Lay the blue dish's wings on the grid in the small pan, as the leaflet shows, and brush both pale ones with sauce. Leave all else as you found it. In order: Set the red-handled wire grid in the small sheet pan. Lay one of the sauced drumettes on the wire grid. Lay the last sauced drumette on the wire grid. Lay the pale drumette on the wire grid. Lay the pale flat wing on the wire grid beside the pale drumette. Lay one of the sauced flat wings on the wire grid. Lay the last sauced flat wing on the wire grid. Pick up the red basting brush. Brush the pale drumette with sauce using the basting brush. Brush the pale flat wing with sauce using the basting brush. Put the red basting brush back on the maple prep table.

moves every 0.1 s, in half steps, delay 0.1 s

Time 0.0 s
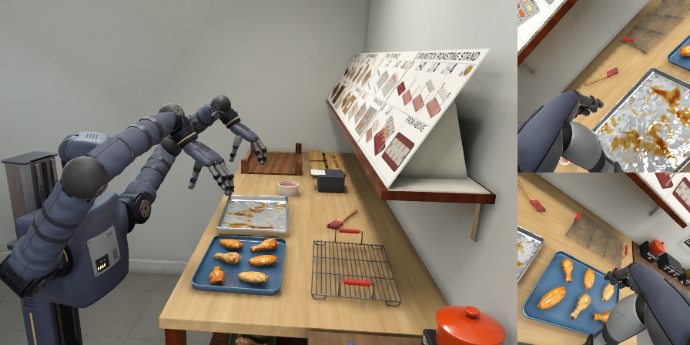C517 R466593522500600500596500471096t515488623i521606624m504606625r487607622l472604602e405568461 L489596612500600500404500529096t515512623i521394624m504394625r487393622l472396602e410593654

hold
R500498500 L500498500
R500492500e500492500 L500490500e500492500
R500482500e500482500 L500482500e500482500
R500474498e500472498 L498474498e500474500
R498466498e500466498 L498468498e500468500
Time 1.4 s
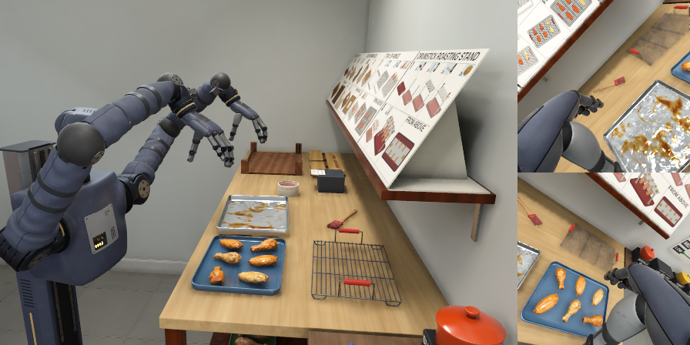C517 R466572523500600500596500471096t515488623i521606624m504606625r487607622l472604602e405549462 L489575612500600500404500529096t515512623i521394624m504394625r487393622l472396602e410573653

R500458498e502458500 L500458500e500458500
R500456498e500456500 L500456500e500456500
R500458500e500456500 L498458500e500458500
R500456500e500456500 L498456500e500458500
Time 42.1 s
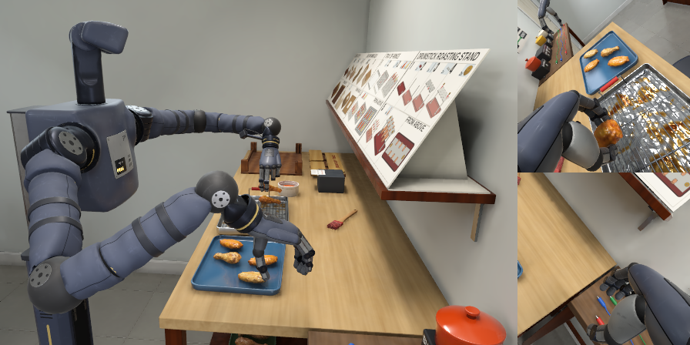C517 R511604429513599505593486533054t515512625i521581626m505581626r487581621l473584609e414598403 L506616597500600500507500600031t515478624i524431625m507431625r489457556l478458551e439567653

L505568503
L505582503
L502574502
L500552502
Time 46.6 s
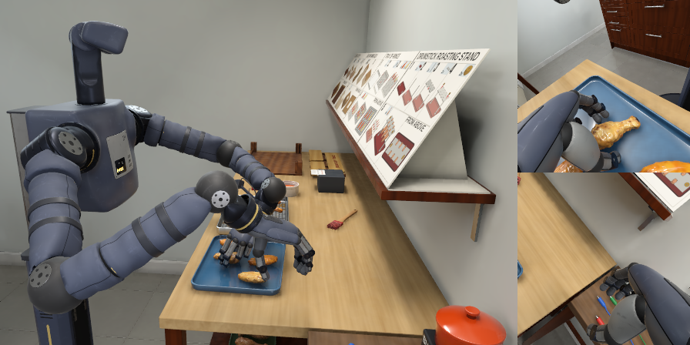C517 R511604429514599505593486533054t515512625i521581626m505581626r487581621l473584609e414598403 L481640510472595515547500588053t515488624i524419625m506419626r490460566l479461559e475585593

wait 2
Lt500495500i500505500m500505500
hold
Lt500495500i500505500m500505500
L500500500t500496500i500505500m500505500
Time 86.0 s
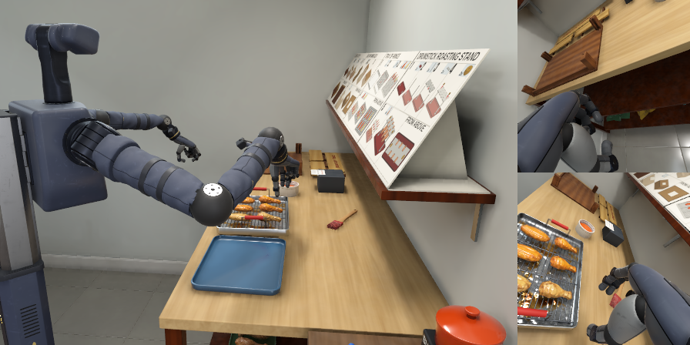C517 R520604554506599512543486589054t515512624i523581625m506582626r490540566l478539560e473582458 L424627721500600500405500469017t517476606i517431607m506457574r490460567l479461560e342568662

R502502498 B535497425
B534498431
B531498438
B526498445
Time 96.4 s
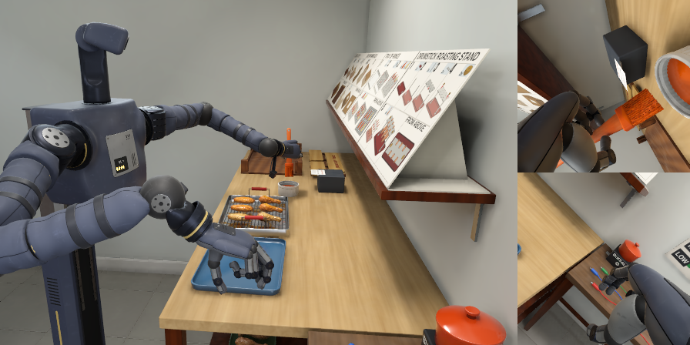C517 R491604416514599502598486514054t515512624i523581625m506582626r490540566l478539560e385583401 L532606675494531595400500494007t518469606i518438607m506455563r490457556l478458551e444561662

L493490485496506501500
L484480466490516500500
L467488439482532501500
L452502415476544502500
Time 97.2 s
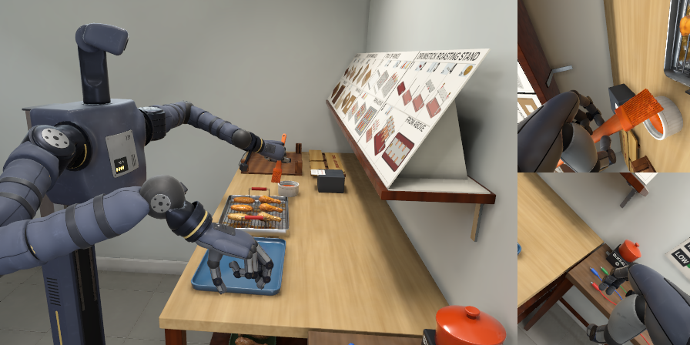C517 R491604416514599502598486514054t515512624i523581625m506582626r490540566l478539560e386583401 L520608649532554578407500538007t518469606i518438607m506455563r490457556l478458551e424560669

L449518397473554517500e440494507
L449520399475554519500e456496502
L451518397476554523500
L453518399478554524500
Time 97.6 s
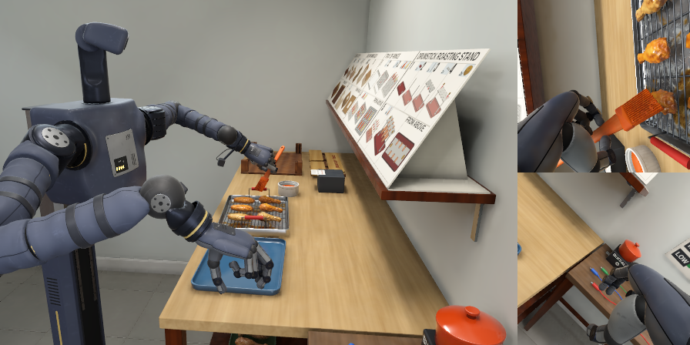C517 R491604416514599502598486514054t515512624i523581625m506582626r490540566l478539560e385583401 L510612626549571550429499571007t518469606i518438607m506455563r490457556l478458551e411560670

L455518398480556526500
L455518398483556528500
L457520396485554529500e548494497
L457520396487554531500e564508493
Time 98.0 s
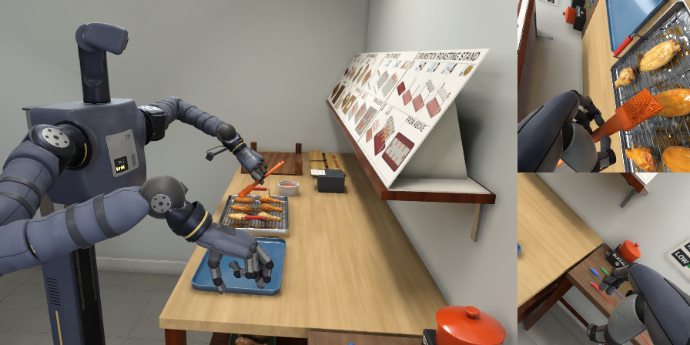C517 R491604416514599502598486514054t515512624i523581625m506582626r490540566l478539560e385583401 L500616604548585520462499593007t518469606i518438607m506455563r490457556l478458551e412556670

L459520398492552532500
L463518405495550529500
L470514424498540523500
L481510449499526516500
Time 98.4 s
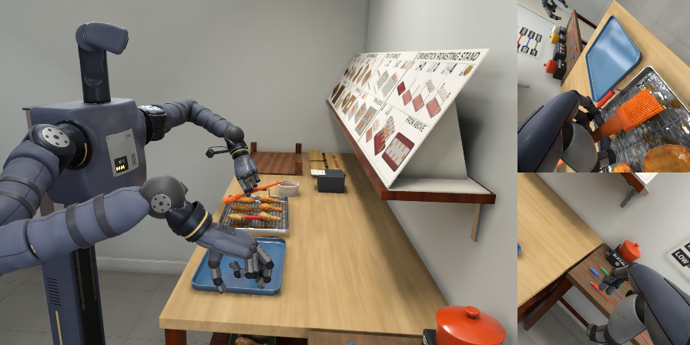C517 R491604416514599502598486514054t515512624i523581625m506582626r490540566l478539560e385583401 L491620583533594501498500600007t518469606i518438607m506455563r490457556l478458551e428558668

L489504474499512508500
L497500492498504502500
L498500500
hold
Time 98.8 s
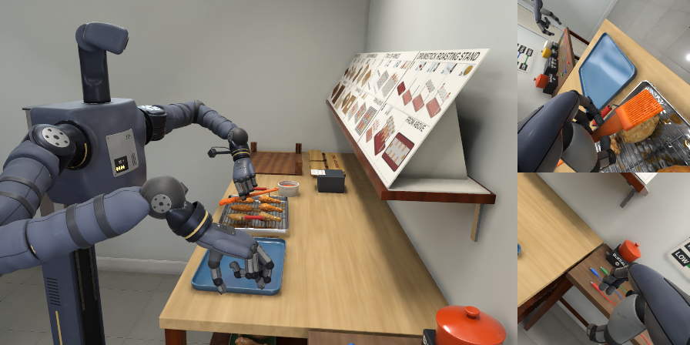C517 R491604416514599502598486514054t515512624i523581625m506582626r490540566l478539560e385583401 L489621578528596498507500600007t518469606i518438607m506455563r490457556l478458551e435559666

hold
hold
L500518500500500498500
L500534500499500496500
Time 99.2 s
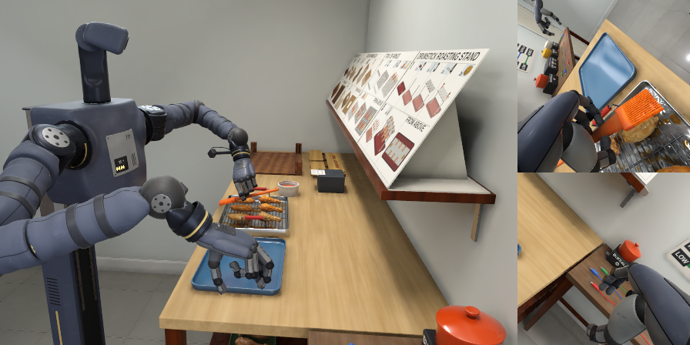C517 R491604416514599502598486514054t515512624i523581625m506582626r490540566l478539560e385583401 L489622578528596498507500600007t518469606i518438607m506455563r490457556l478458551e435559666

L498542500499500496500
L500538500501500494500
L500534500501500492500
L500524500498500488500
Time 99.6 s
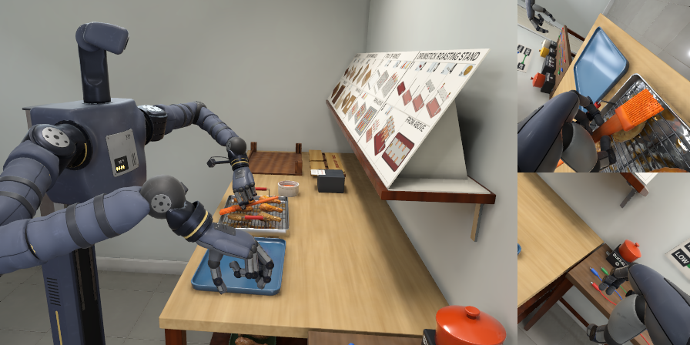C517 R491604416514599502598486514054t515512624i523581625m506582626r490540566l478539560e385583401 L490630578532595498507500600007t518469606i518438607m506455563r490457556l478458551e436560665

L506512499
L516498499499500496500
L524494498
L524494498
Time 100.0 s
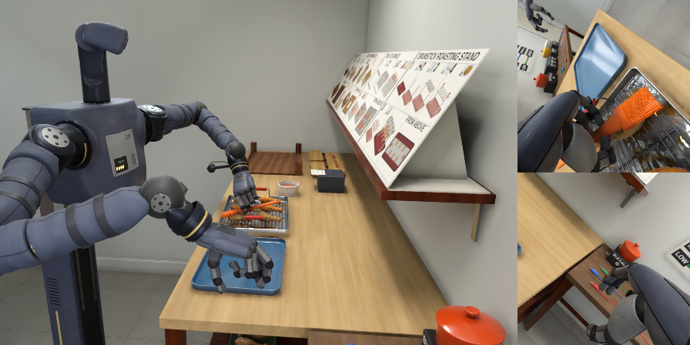C517 R491604416514599502598486514054t515512624i523581625m506582626r490540566l478539560e385583401 L492632578536593497507501600007t518469606i518438607m506455563r490457556l478458551e437561665

L522494498
L518494499502500498500
L504498499
L488502500
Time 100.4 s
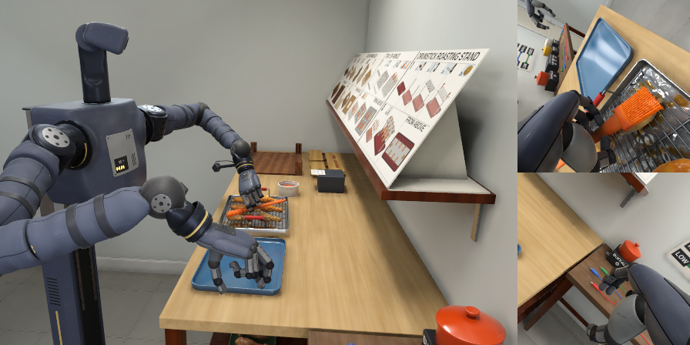C517 R491604416514599502598486514054t515512624i523581625m506582626r490540566l478539560e385583401 L496631577537593498507500600007t518469606i518438607m506455563r490457556l478458551e439561664

L478504502
L476506502
L476506502
L480506502
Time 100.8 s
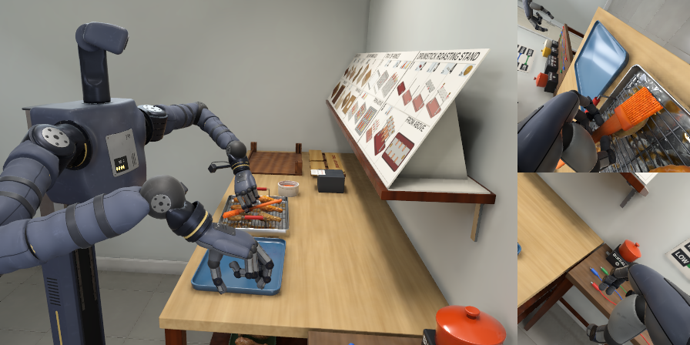C517 R491604416514599502598486514054t515512624i523581625m506582626r490540566l478539560e385583401 L492632577537593498507500600007t518469606i518438607m506455563r490457556l478458551e437561665

L496500501500500498500
L512496498
L522494498
L522494498
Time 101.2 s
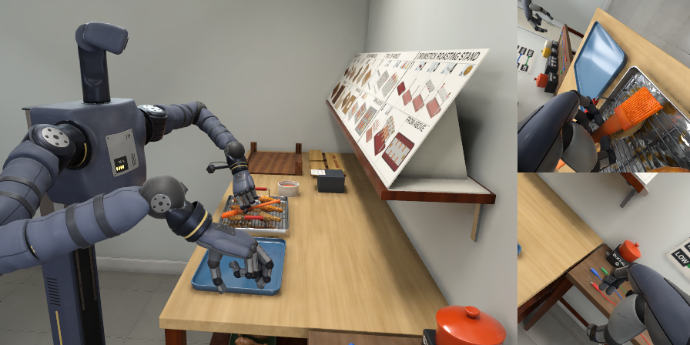C517 R491604416514599502598486514054t515512624i523581625m506582626r490540566l478539560e385583401 L492632577538593498507500600007t518469606i518438607m506455563r490457556l478458551e437560665

L524494500
L520494498
L504498499
L486502501500500498500
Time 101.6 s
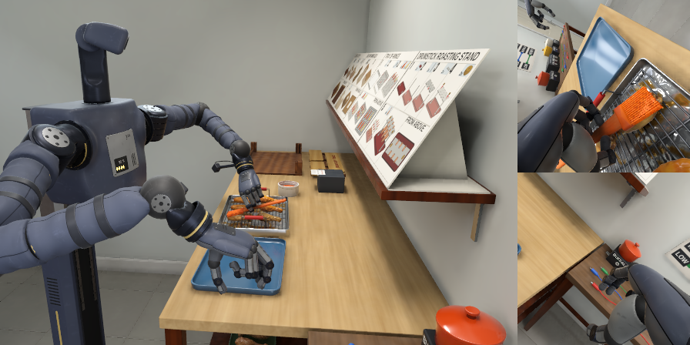C517 R491604416514599502598486514054t515512624i523581625m506582626r490540566l478539560e385583401 L496631577538593498507500600007t518469606i518438607m506455563r490457556l478458551e439561664

L476506502
L476506502
L476504502
L480504502
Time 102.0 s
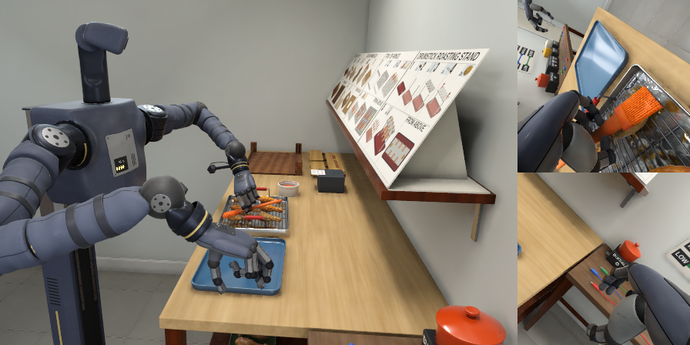C517 R491604416514599502598486514054t515512624i523581625m506582626r490540566l478539560e385583401 L492632577539592497507500600007t518469606i518438607m506455563r490457556l478458551e437561665

L496502501
L512498500
L522494498500500498500
L524494498
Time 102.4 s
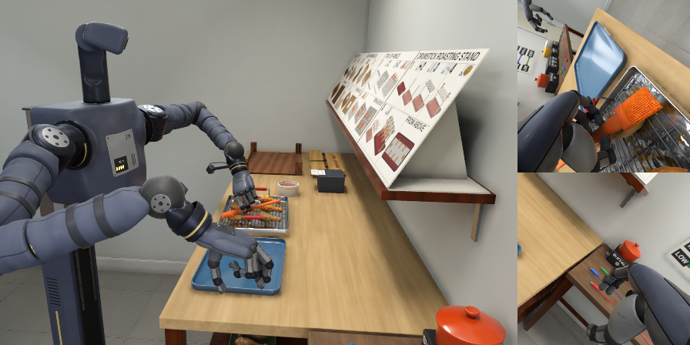C517 R491604416514599502598486514054t515512624i523581625m506582626r490540566l478539560e385583401 L492632578539592497506500600007t518469606i518438607m506455563r490457556l478458551e436560665

L524494498
L522492500
L516480499501500504500
L514470499501500508500t501496498i500504499
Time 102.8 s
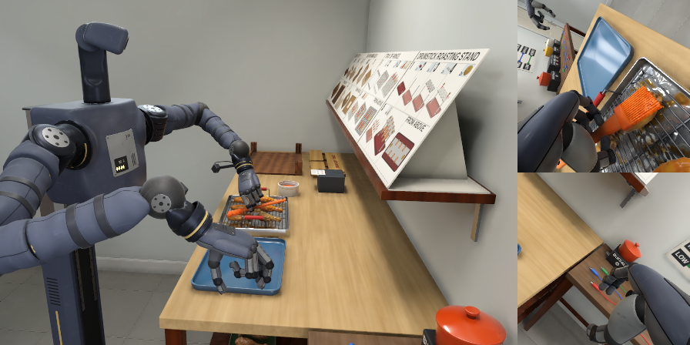C517 R491604416514599502598486514054t515512624i523581625m506582626r490540566l478539560e385583401 L497631577539592497506500600007t518469606i518438607m506455563r490457556l478458551e439561664

L526474497499500508500
L542488497499500508500
L564502497501500514500
L579512496502500520500e574510460
